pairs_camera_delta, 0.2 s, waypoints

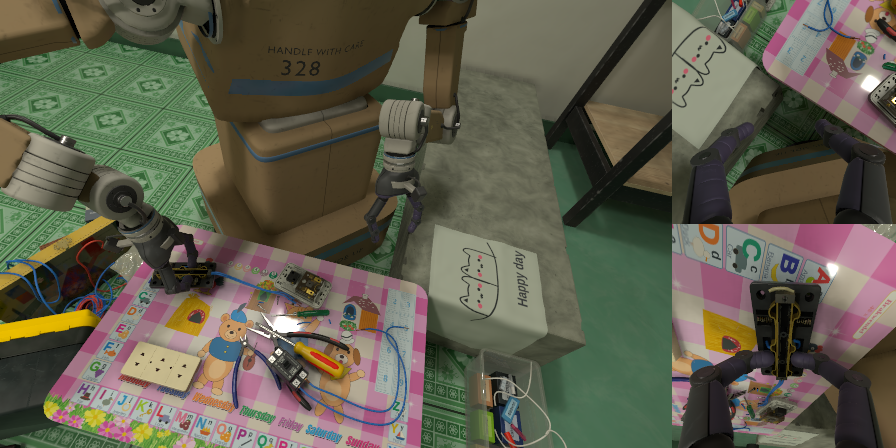R -283 98 643, 16 61 78, -6 -78 62, 17, tips 0 -18 130, 0 15 131. L 125 15 698, 4 85 53, -92 23 -31, 72, tips 0 45 146, 0 -44 147. Camera 890, 11 -62 -78

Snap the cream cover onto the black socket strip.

R: position x=+1 y=-8 z=-10 rotation rx=+0.1 ry=+0.0 rz=+0.0 grip=-15 thumb thumb_x=+0 thumb_y=+7 thumb_z=-4 index index_x=+0 index_y=-11 index_z=-6 | L: position x=+0 y=+0 z=+0 grip=+1 thumb thumb_x=+0 thumb_y=+0 thumb_z=+0 index index_x=+0 index_y=+0 index_z=+0
